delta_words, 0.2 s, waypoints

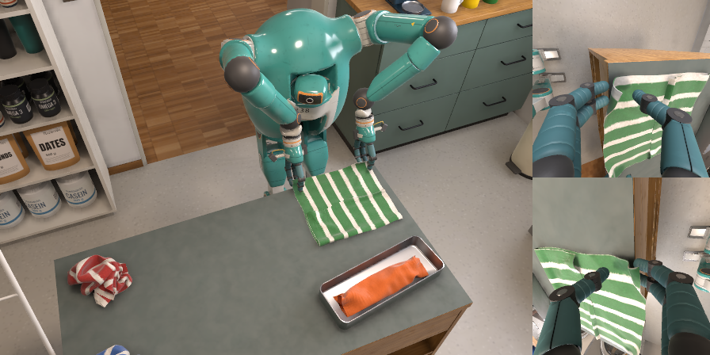R 96 1213 1022, 13 91 -38, -30 40 87, 34, tips 0 -26 146, 12 25 147, -12 25 147. L 339 1210 1116, 12 93 -34, 30 -36 -88, 33, tips 0 25 146, 12 -25 147, -12 -25 147. Base. Camera 2101, -1 76 66, 100 1 0

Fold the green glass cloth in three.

R left 1 down 2 away 2 tipaway 1 close 9t500505500i500495500m500495500 L left 1 down 2 away 2 tipaway 2 tipleft 1 close 10t500494500i500505500m500505500
